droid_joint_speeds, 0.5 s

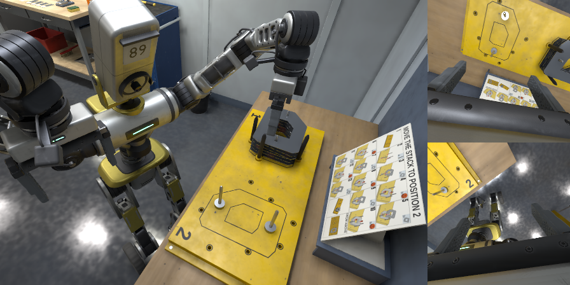R joints -12 147 50 81 146 -113 36, 332 -230 465, 0 0 -100, 0 -100 0, 110. L joints 144 28 -112 62 -49 112 -119, 445 204 443, 6 -7 -100, -44 89 -9, 110. Torso joints 422. Base. Camera 675 -241 814, -50 50 -70, 68 73 4

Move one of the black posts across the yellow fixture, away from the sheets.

[0.00, -0.01, 0.00, 0.01, 0.00, 0.00, 0.00, 0.00, -0.21, 0.72, -0.25, -0.01, -0.54, -0.19, 0.73, 0.00, 0.002, 0.000, 0.000, 0.000]
